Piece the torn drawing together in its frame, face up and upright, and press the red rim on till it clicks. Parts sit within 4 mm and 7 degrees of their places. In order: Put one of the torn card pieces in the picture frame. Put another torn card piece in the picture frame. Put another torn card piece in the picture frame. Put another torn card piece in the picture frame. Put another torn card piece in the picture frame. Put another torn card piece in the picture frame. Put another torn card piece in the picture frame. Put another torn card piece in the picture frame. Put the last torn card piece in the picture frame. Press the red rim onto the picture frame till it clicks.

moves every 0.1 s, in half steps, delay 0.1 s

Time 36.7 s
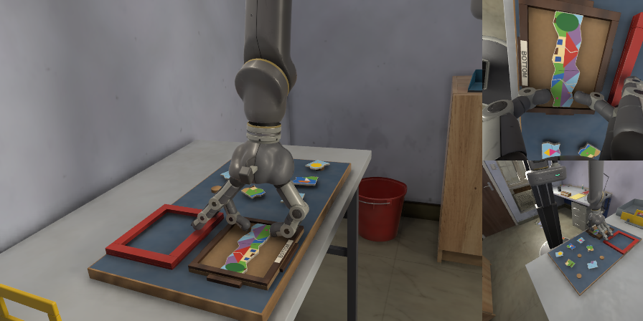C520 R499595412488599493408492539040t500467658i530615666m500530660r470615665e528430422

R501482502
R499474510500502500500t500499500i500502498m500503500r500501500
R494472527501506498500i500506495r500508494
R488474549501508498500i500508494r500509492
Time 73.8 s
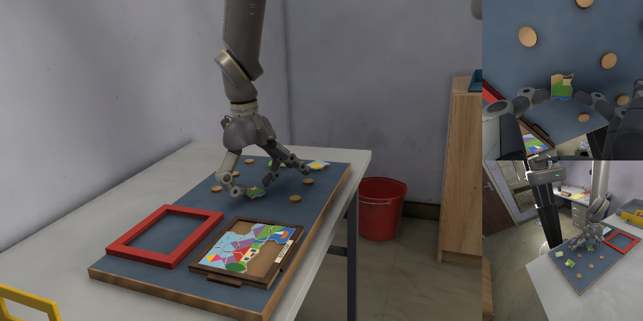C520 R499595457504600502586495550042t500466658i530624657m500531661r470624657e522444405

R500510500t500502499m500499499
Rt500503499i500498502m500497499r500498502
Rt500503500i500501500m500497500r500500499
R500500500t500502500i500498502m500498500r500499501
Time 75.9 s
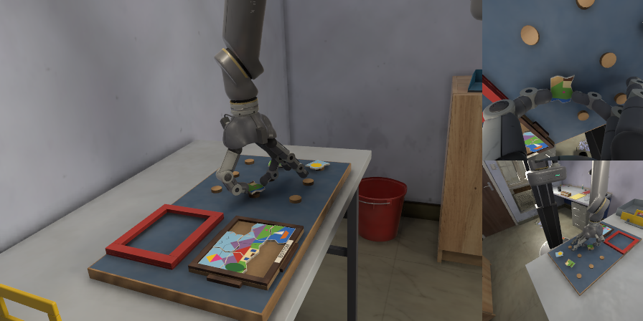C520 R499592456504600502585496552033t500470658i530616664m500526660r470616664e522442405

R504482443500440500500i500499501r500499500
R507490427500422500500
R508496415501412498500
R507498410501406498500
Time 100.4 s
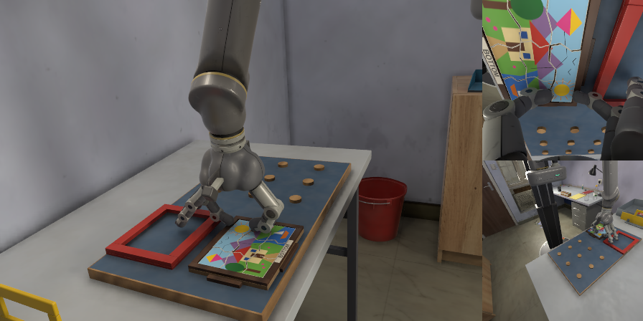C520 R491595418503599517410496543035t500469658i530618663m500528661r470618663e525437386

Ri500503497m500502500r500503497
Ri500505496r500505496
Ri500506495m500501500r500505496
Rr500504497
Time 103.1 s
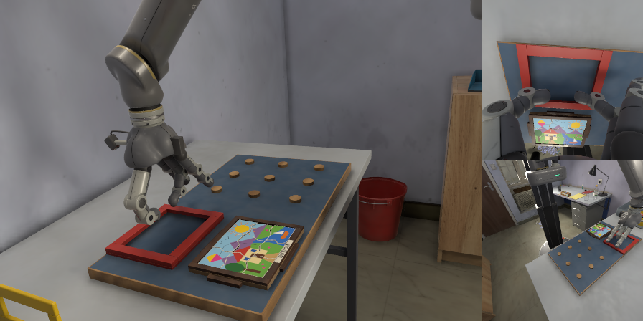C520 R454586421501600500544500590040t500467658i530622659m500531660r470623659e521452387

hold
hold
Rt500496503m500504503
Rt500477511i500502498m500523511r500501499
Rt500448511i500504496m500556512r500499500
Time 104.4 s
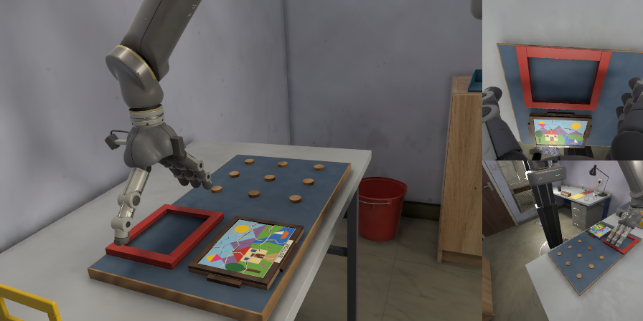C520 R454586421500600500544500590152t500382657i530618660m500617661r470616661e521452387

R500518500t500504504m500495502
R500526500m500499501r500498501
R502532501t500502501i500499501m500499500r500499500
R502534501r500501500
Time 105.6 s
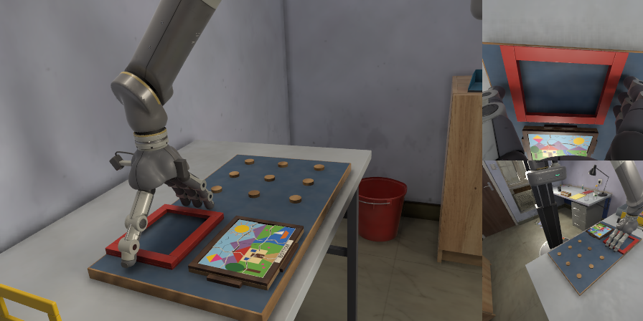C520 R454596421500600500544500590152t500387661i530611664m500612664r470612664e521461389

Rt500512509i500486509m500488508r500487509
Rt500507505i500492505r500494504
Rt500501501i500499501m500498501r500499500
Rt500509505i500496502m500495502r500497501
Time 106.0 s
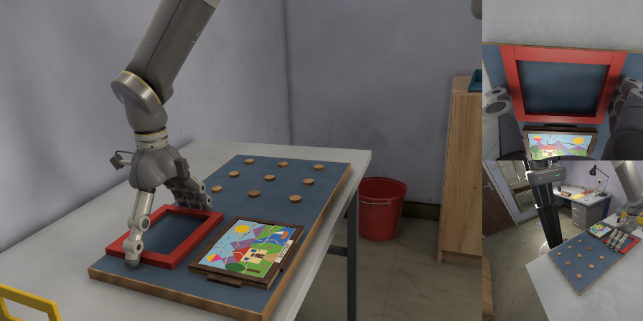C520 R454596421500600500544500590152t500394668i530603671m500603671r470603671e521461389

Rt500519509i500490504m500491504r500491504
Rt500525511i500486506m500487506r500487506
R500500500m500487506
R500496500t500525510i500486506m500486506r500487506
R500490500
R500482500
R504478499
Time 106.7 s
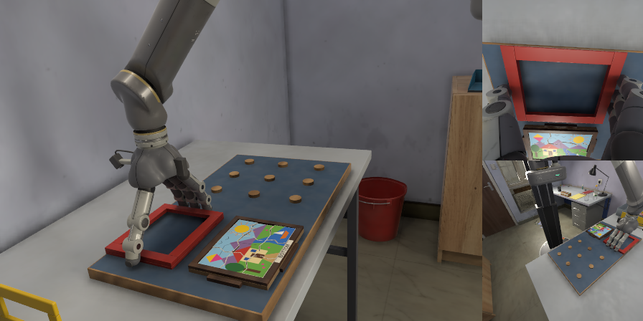C520 R454595421500600500544500590152t500396669i530602671m500602671r470602671e521460389

R514476494
R529478486
R548482477
R570490466
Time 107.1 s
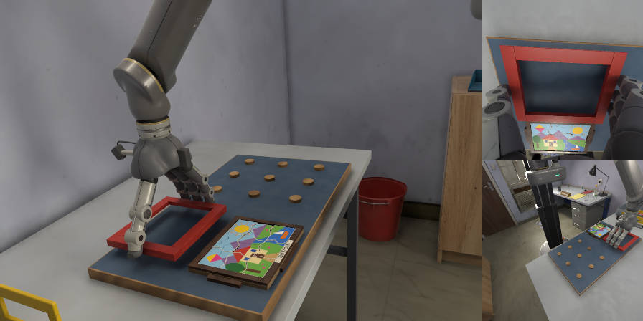C520 R458590420500600500544500590152t500396668i530602671m500602671r470602671e521453387

R585494458e519444457
R592498456e519446462
R595502452
R589504459
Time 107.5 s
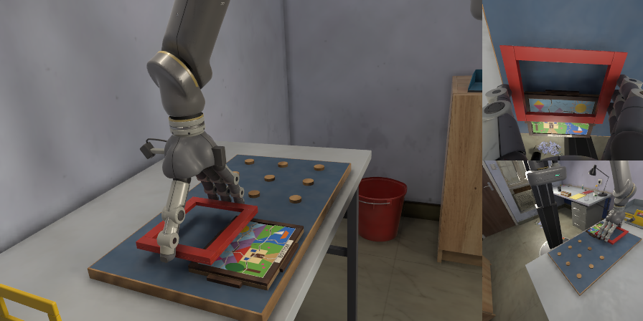C520 R475589411500600500544500590152t500396668i530602671m500602671r470602671e525440379

R577506464
R556506472
R536508483
R519508491
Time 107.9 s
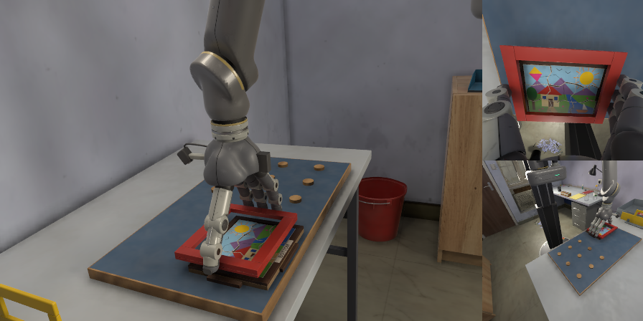C520 R492590403500600500544500590152t500396668i530602671m500602671r470602671e528432377

R509506498
hold
hold
hold
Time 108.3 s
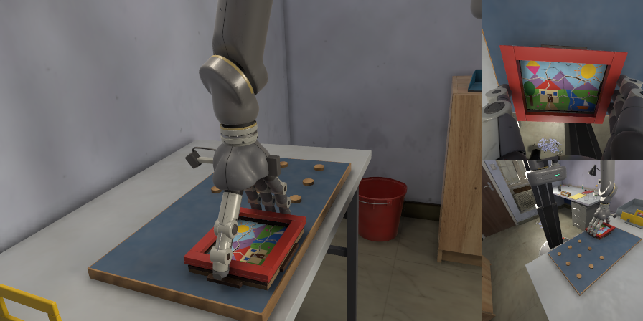C520 R494591402500600500544500590152t500396668i530602671m500602671r470602671e528432378

R500504500
R502506501
R502504501
hold
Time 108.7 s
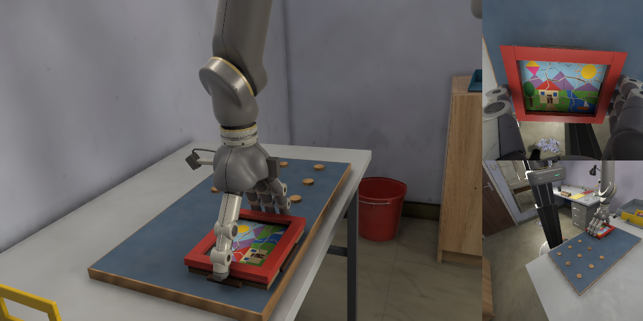C520 R495592402500600500544500590152t500396668i530602671m500602671r470602671e528433378

R500502500
hold
R500504500
R500504500
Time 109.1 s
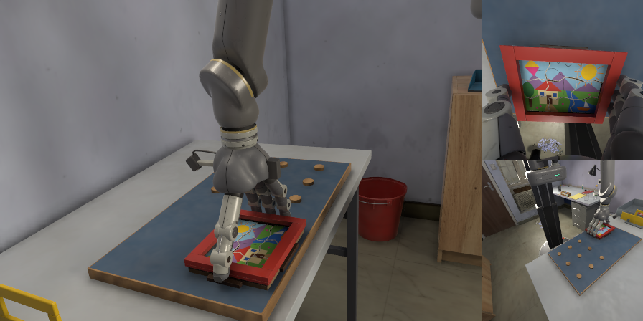C520 R494593402500600500544500590152t500396668i530602671m500602671r470602671e527433378

R502504501
hold
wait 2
R500504500t500535513i500479508m500480508r500481508
R500510500t500538514i500478509m500479509r500479509
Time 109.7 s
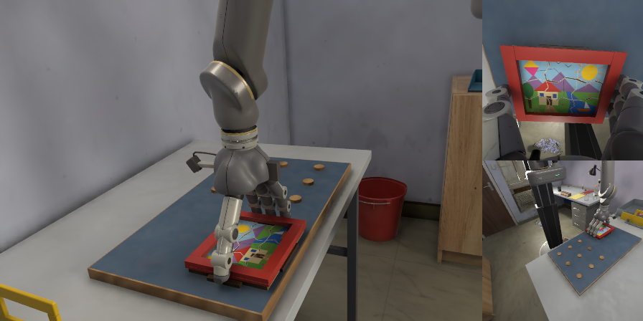C520 R495593402500600500544500590152t500396668i530602671m500602671r470602671e527434378

R500514500i500478509m500478509
R500520500t500539514
R501526498
R501530498
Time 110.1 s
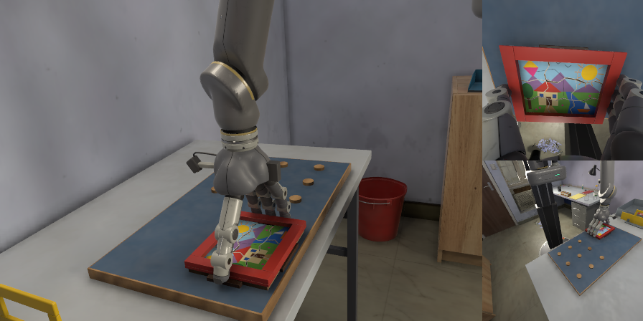C520 R495594402500600500544500590152t500395668i530601672m500601672r470601672e527434378

R501530498
R501532498
hold
R502534499
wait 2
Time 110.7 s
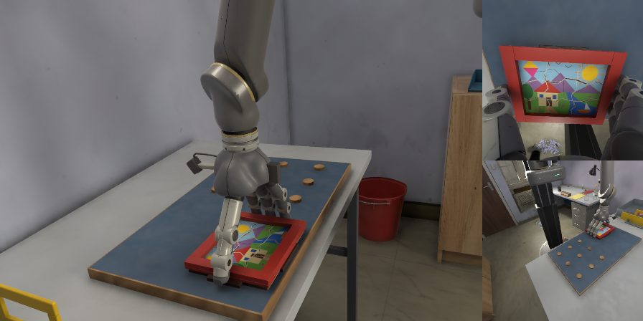C520 R494594402500600501544500590152t500395668i530601671m500601671r470601671e527435378

hold
R501536498
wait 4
R502526501
R502516501
R500510500
R500506500t500530512i500484507m500484507r500485506
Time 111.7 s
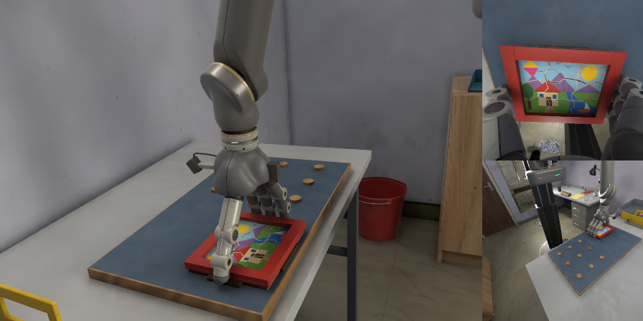C520 R494594402500600500544500590152t500395668i530601672m500601672r470601672e527435378

Rt500510505i500495502m500495502r500495502
R501506498t500499499i500501499m500501499r500501499
Rt500498498i500502498m500502498r500502498
Rt500497498i500503498m500503498r500503498
Rt500496497i500504497m500504497r500504497
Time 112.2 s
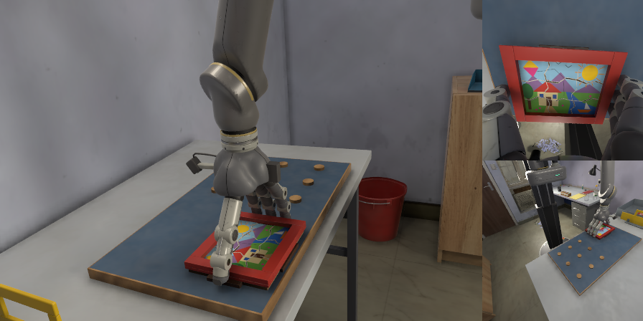C520 R494594402500600500544500590152t500393667i530603670m500603670r470603670e527435378

Rt500493495i500507495m500507495r500507495
Rt500495497
Rt500497498
hold
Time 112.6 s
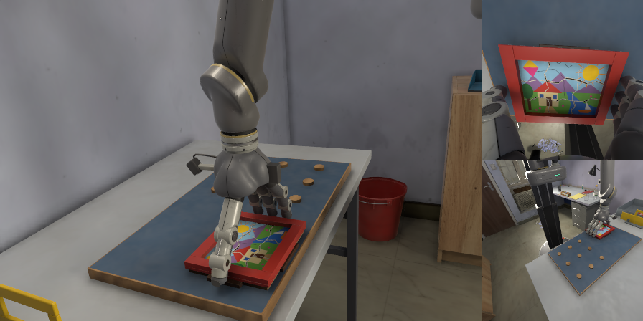C520 R495594402500600500544500590152t500388663i530609666m500609666r470609666e527435378

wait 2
R499498502t500498497i500502498m500502498r500503498
R499488502t500493493i500508495m500508495r500508495
R502474501
R502452501
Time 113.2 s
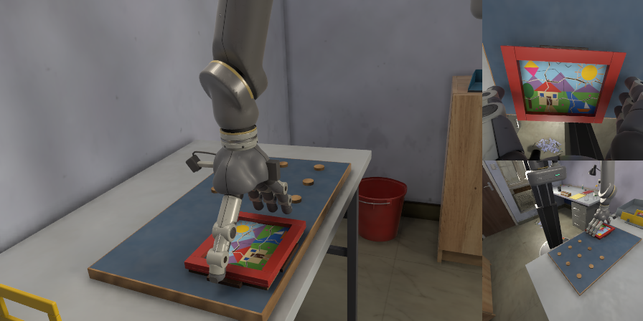C520 R494592402500600500544500590152t500384659i530615662m500615662r470615662e527434378

R500436500
R499430502r500502499
R500432500
R500446500
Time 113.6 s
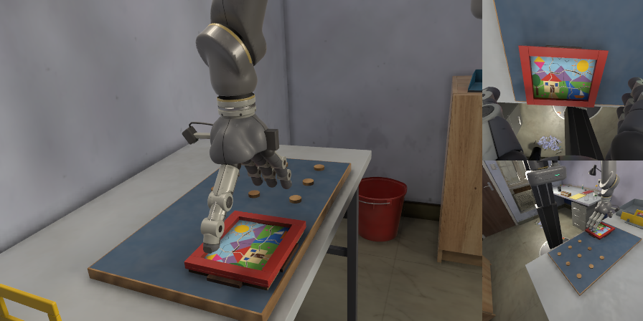C520 R494578402500600500544500590152t500381656i530617661m500617661r470618660e532423376

R500466500
R499484502
hold
hold
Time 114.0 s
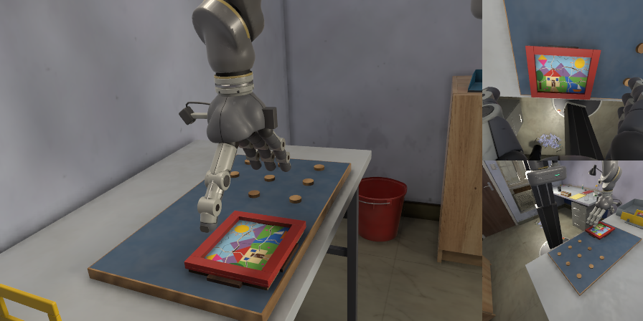C520 R494572402500600500544500590152t500381656i530617661m500617661r470619660e536417374

hold
hold
hold
hold
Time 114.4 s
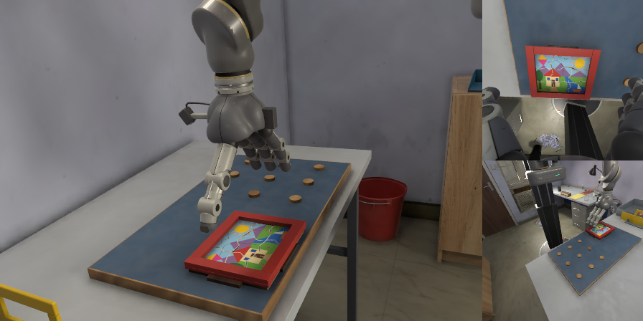C520 R494572402500600500544500590152t500381656i530617661m500617661r470619660e535417374

hold
hold
hold
hold
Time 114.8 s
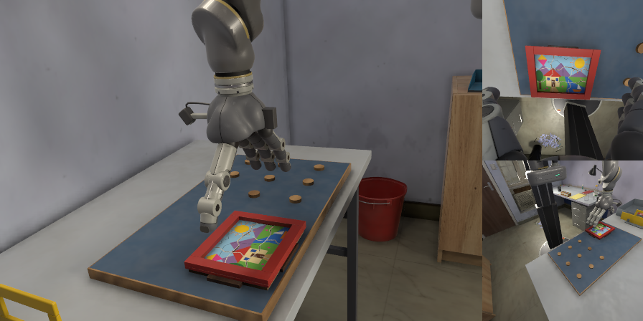C520 R494572402500600500544500590152t500381656i530617661m500617661r470619660e535417374

done
